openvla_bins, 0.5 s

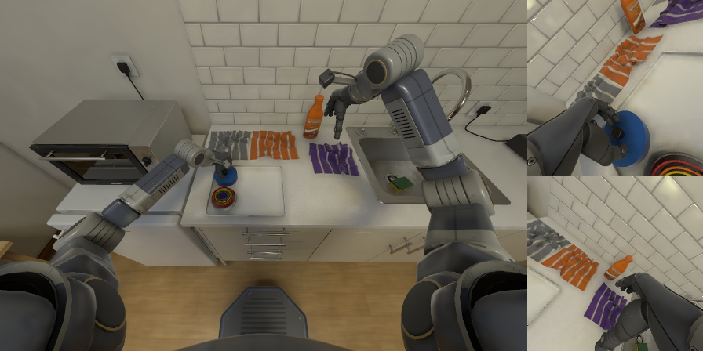R 215 -163 548, 0 62 78, 0 -78 62, 96, tips 15 -12 123, 21 106 124, 4 106 125, -13 107 122, -28 104 102. L -167 -18 754, 0 62 78, -34 74 -58, 40, tips 15 -20 124, 24 -74 125, 6 -74 125, -10 -40 66, -21 -39 60. Base. Head 0 52. Camera 1539, 0 -62 -78

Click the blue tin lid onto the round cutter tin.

128 128 128 128 128 128 255 128 128 128 128 128 128 128 128 128 128 128 128 128 128 128 128 128 128 128 128 128 65 128 122 128 128 135 128 128 135 128 128 128 128 128 128 128 128 128 128 128 128
